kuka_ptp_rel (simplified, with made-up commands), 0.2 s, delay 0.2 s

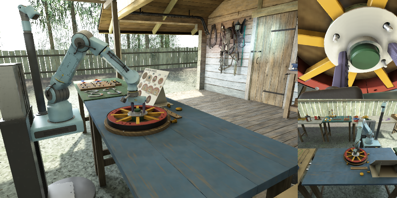R joints 55 36 27 106 -37 50 -73, 463 -291 73, 0 0 -100, 71 -71 0, 60. Torso joints 509. Base. Camera 94 -1268 413, 42 87 -25, 90 -44 -3

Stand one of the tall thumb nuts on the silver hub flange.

PTP_REL {A1 -0.17, A2 -2.23, A3 1.65, A4 -2.09, A5 -0.26, A6 5.25, A7 -4.84}
GRIP(23.7)
